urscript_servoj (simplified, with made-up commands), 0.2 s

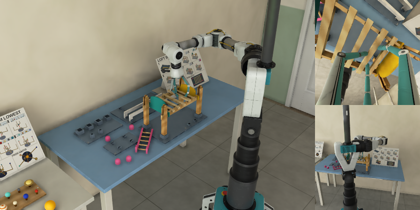R joints 82 58 -83 107 -97 98 -10, 449 -256 175, -6 -11 -99, -51 -85 13, 47, tips 0 -4 196, 37 21 200, -38 22 200. Torso joints 378. Base. Camera 93 1671 1296, 21 -83 -52, -97 -24 0
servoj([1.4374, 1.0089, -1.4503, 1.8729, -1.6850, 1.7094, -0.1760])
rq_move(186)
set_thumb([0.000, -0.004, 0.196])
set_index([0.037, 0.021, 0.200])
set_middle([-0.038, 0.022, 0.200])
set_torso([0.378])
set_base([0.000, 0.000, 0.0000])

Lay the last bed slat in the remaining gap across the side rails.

servoj([1.4262, 1.0101, -1.4549, 1.8724, -1.6953, 1.6966, -0.1770])
rq_move(208)
set_thumb([0.000, 0.006, 0.193])
set_index([0.033, 0.013, 0.199])
set_middle([-0.033, 0.013, 0.199])
set_base([0.000, 0.000, -0.0001])
